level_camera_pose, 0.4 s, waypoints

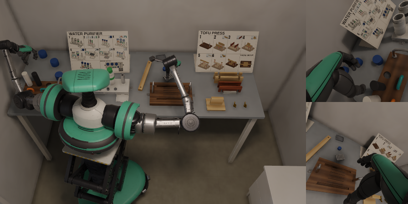R 112 1227 1124, 0 100 0, 28 0 96, 96, tips 15 -12 123, 21 106 124, 4 106 125, -13 107 122, -28 104 102. L -765 1285 1271, -3 100 -1, -57 -3 -82, 46, tips 15 -16 124, 24 -78 125, 6 -77 125, -10 -40 66, -22 -39 60. Base. Camera 1533, 1 80 59, 100 -1 0
R528807531500600500528500596096t500500500i500500500m500500500r500500500l500500500 L309821568497600499443497418046t500500500i500500500m500500500r500500500l500500500 B500500500

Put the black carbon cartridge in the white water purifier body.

L306823565501600499447499415046t500501500
